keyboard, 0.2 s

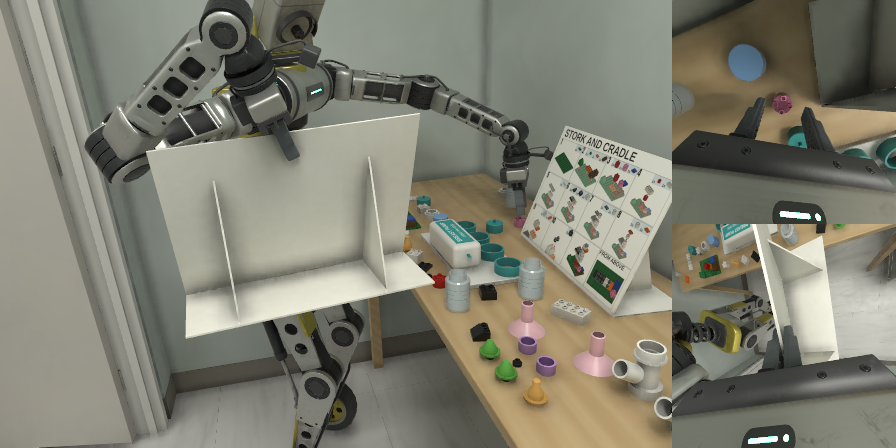R -85 161 758, 24 88 40, 25 34 -91, 3. L 473 494 1303, 13 99 -5, -39 0 -92, 52. Base. Camera 552, -3 36 93, 100 9 0

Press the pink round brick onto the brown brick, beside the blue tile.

R> x2 L> f8 w1
